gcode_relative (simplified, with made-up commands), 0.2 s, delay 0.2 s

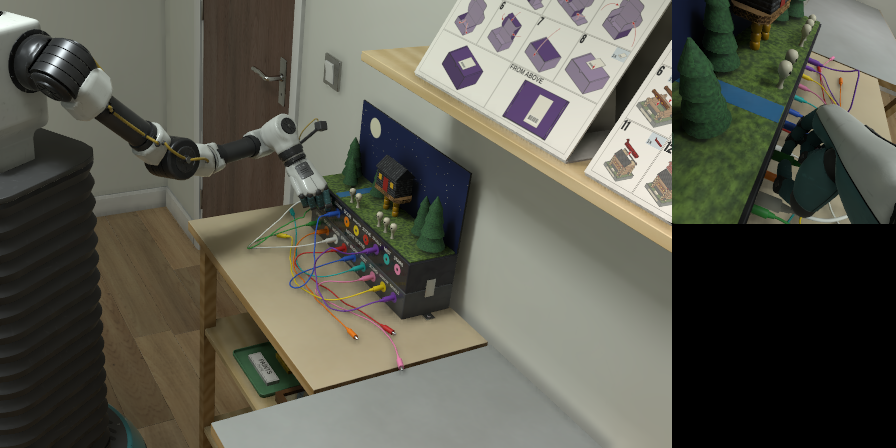R 526 -509 101, 29 -20 -94, -56 -83 0, 0, tips 16 37 106, 18 57 109, 6 45 63, -10 43 56, -22 42 51. Base. Camera -1147 -1363 1067, 79 39 -47, 48 -88 8

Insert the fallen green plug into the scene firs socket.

G91 G1 X0.3 Y0.5 Z-0.7 A0.0 B0.0 C0.0 S0.5
M100 (thumb) -3.5 -17.4 9.8
M100 (index) -4.5 17.7 11.5
M100 (base) 0.3 -0.2 0.0
